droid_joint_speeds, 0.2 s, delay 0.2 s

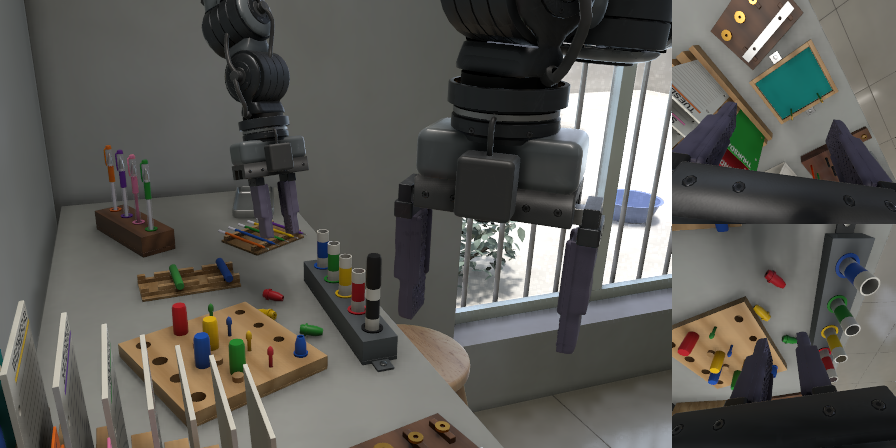R joints -26 74 -53 106 -3 -15 28, 118 -377 125, 16 23 -96, -81 58 0, 28. L joints 15 -9 -29 77 -6 -95 36, 463 -13 239, 0 0 -100, 0 100 0, 94. Torso joints 698. Base. Camera 860 63 442, -85 -40 -34, -43 90 1

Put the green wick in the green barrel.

[0.40, -0.19, 0.13, -0.29, -0.99, -0.51, 0.34, 0.71, 0.00, 0.00, 0.00, 0.00, 0.00, 0.00, 0.00, 0.00, 0.000, 0.000, 0.000, 0.00]
